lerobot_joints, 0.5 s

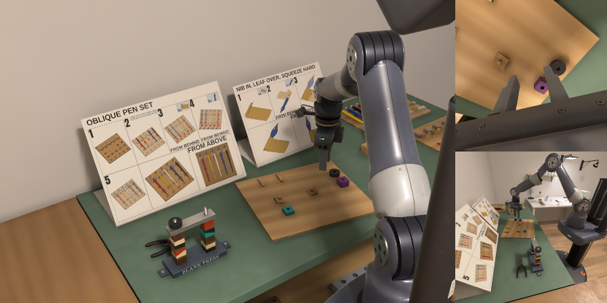R joints 33 50 70 0 60 -63, 511 -288 83, 0 0 -100, 50 -87 0, 40. Torso joints 531. Base. Camera -283 668 876, 68 -52 -52, -63 -78 -4
{"j1.pos": 32.6, "j2.pos": 50.1, "j3.pos": 70.2, "j4.pos": 0.1, "j5.pos": 59.8, "j6.pos": -62.6, "grip.pos": 36, "t1.pos": 531.1, "forward.pos": 0.0, "left.pos": 0.0, "turn_left.pos": 0.0}

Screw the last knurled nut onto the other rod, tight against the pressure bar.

{"j1.pos": 36.6, "j2.pos": 56.4, "j3.pos": 61.4, "j4.pos": -0.5, "j5.pos": 62.5, "j6.pos": -86.0, "grip.pos": 36, "t1.pos": 531.1, "forward.pos": 0.1, "left.pos": 0.1, "turn_left.pos": 0.0}
